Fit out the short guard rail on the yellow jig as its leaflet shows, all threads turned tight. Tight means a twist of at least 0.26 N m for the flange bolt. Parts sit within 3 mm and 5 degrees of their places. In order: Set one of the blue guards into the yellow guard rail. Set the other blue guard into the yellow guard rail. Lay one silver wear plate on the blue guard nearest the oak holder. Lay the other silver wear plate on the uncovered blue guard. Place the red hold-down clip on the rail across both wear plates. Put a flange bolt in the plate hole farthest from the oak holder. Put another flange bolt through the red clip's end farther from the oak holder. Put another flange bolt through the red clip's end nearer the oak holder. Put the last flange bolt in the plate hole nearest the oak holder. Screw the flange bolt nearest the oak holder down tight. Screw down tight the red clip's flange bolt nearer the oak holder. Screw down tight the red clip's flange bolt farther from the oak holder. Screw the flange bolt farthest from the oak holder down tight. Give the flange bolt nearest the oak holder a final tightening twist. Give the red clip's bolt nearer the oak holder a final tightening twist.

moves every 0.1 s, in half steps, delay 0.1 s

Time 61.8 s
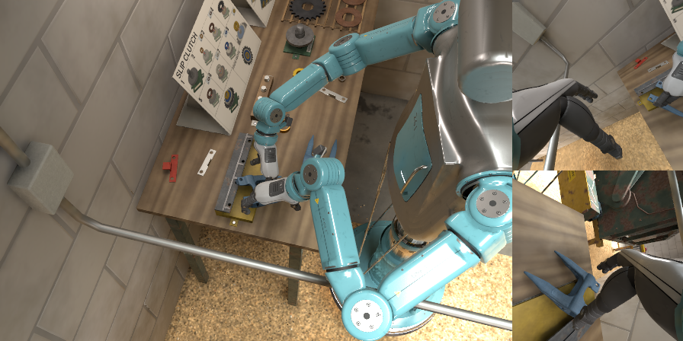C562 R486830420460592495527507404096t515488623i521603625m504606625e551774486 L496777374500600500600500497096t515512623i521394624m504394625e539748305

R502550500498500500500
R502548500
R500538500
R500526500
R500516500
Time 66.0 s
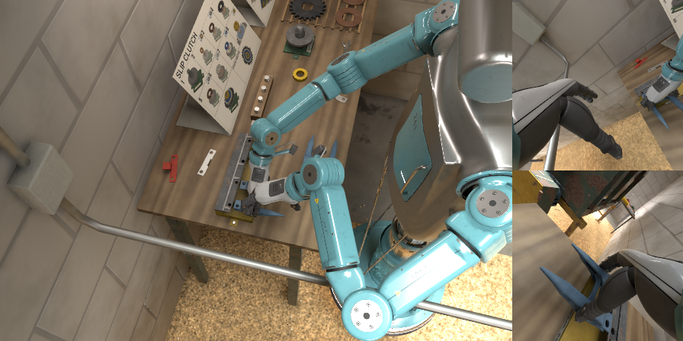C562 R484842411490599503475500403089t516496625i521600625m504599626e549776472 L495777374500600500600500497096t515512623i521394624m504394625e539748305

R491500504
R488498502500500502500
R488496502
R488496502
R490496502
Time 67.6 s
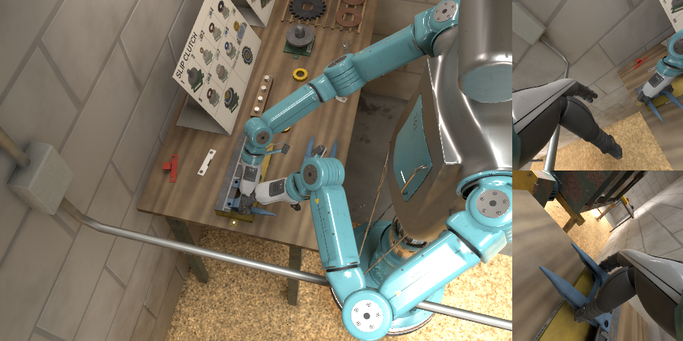C562 R478842413488599503475500403089t517495625i522599625m504599626e547773468 L496777374500600500600500496096t515512623i521394624m504394625e539748305

Rt497533501m500490500
R500496500
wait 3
R500500500t498528501i499481502m500492500
Rt499512501i500492501m500496500
Rt500499500i500501500m500501500
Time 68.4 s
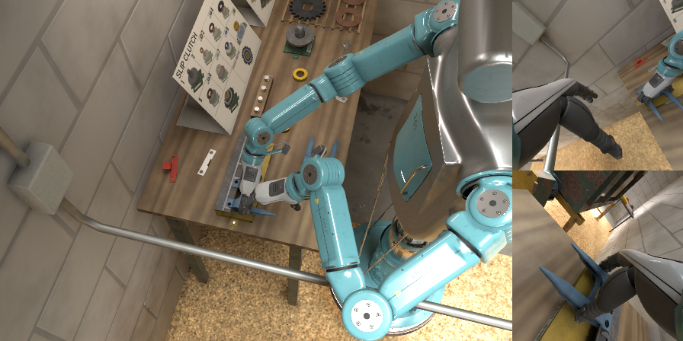C562 R478842413488599503475500403089t516495625i522599625m504599626e547773468 L496777374500600500600500497096t515512623i521394624m504394625e539748305

Rt500499500
Rt500499500i500501500m500502500
Rt500499500i500501500m500502500
Rt500497499i500503500m500505500
Rt499496499i499504499m500505500
hold
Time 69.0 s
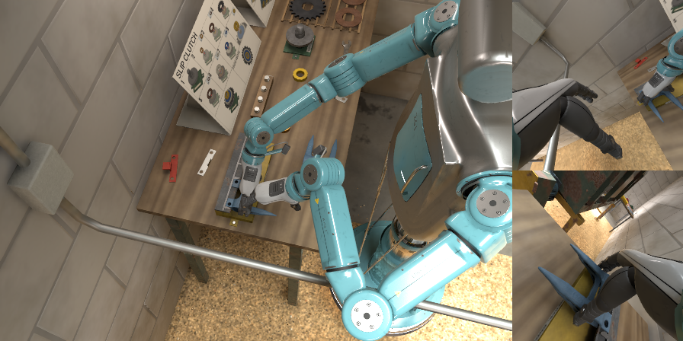C562 R478842413487599503475500403096t516491624i522603625m505602626e547773468 L496777374500600500600500497096t515512623i521394624m504394625e539748305

hold
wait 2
R500500500
R498488500
R496470503
R501450506500496500500
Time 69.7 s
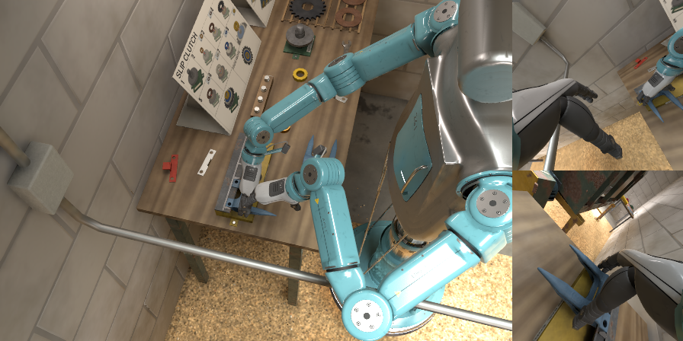C562 R478840413487599503475500403096t516488623i521606624m504606626e547773469 L496777374500600500600500497096t515512623i521394624m504394625e539748305

R512434510500490500500
R538442528500470502500
R568462546498446502500
R587482561496430503500
R596494567496422503500
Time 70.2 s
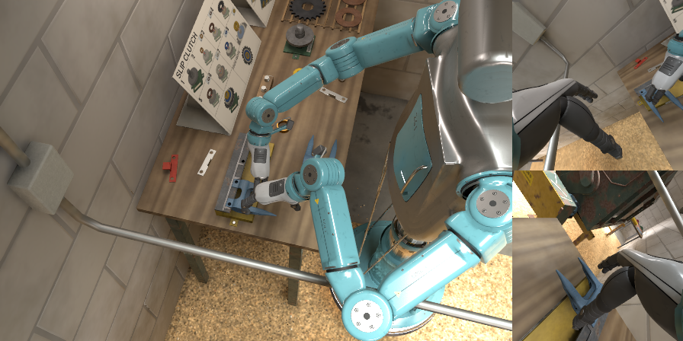C562 R488827420485599499504500400096t516488623i521606624m504606626e548772482 L496777374500600500600500496096t515512623i521394624m504394625e539748305

R598500569496418503500
R598502569498418502500
R598504567498420502500
R598504567496420503500
R594502566496422503500
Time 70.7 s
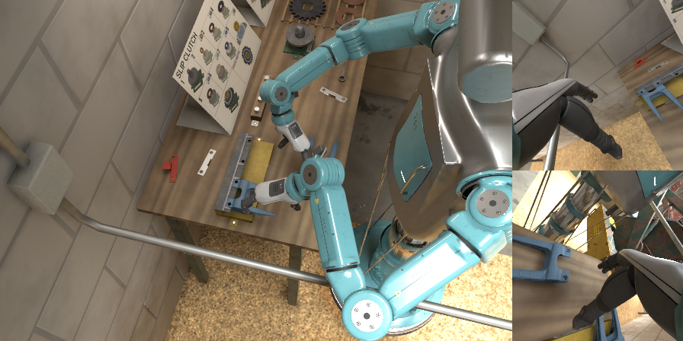C562 R515827437486598486570499429096t516488623i521606624m504606626e557772499 L496777374500600500600500496096t515512623i521394624m504394625e539748305

R587502561498426500500e518484541
R568514548500442500500
R545530532500462500500
R523534516500480498500
R507526505
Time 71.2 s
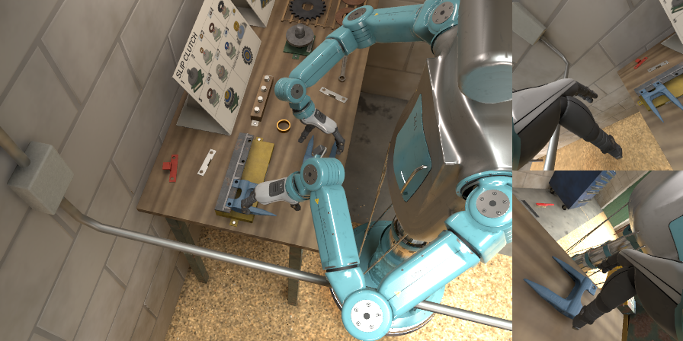C562 R533831450494598479596500473096t516488623i521606624m504606626e562770508 L496777374500600500600500497096t515512623i521394624m504394625e539748305

R502514500
hold
R500502500
hold
hold
R500512500
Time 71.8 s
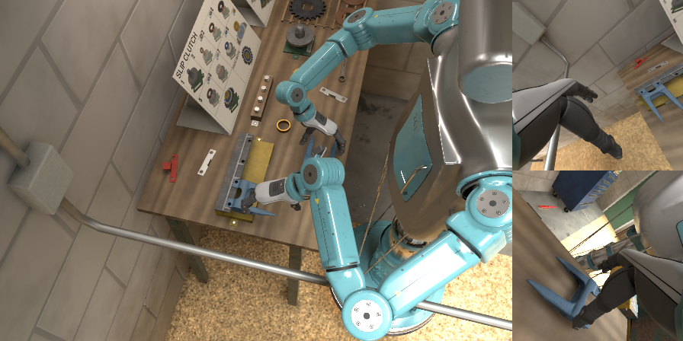C562 R533833450495598479597500474096t516488623i521606624m504606626e562771507 L496777374500600500600500496096t515512623i521394624m504394625e539748305

R500528500498500502500
R500544500
R498552500500502500500
R498548500
R500538500
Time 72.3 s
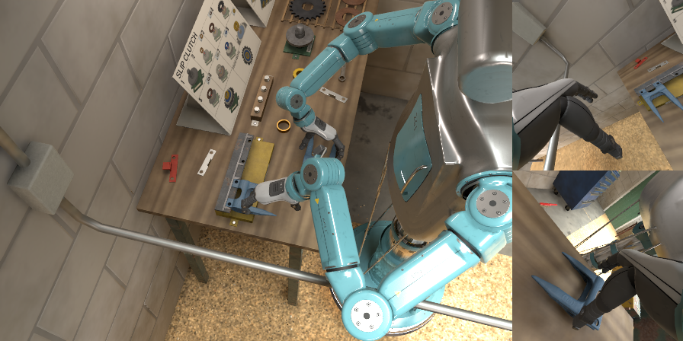C562 R533842450494598479596500473096t516488623i521606624m504606626e563774504 L496777374500600500600500497096t515512623i521394624m504394625e539748305

R500526502
R500514500
R500506500
hold
R500500500
